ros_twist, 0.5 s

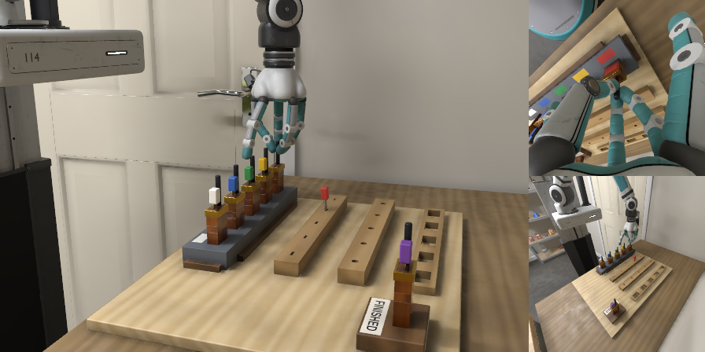R 395 310 131, 0 -3 -100, 99 13 0, 1, tips 0 -9 146, 89 -29 145, 5 7 146, -5 6 147, -89 -29 145. Base. Camera 853 -639 343, -44 86 -25, 89 46 -1

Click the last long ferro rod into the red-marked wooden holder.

twist: {linear: {x: 0.002, y: 0.001, z: 0.022}, angular: {x: 0.00, y: 0.00, z: 0.00}}
gripper: {position: 0.014}
thumb: {thumb_x: 0.000, thumb_y: 0.000, thumb_z: 0.000}
index: {index_x: 0.000, index_y: 0.000, index_z: 0.000}
middle: {middle_x: 0.002, middle_y: -0.002, middle_z: 0.001}
ring: {ring_x: -0.002, ring_y: -0.001, ring_z: 0.000}
little: {little_x: 0.000, little_y: 0.000, little_z: 0.000}
cmd_vel: {linear: {x: 0.000, y: 0.000}, angular: {z: 0.000}}
